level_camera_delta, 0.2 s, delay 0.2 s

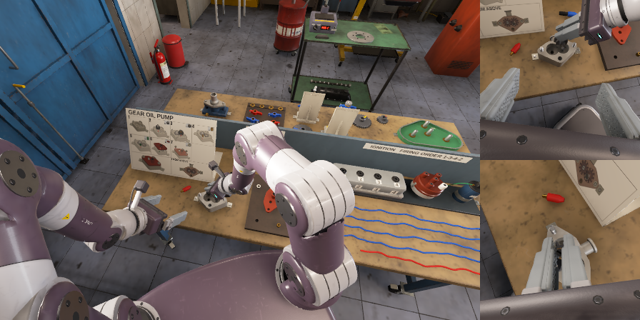R -121 776 451, -57 75 34, 51 0 86, 11. L -214 624 294, 35 73 59, 85 1 -52, 94. Base. Camera 907, 0 79 61, 100 0 0

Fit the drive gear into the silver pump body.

R491518506501498501496 L501500500500500500500 B500500500
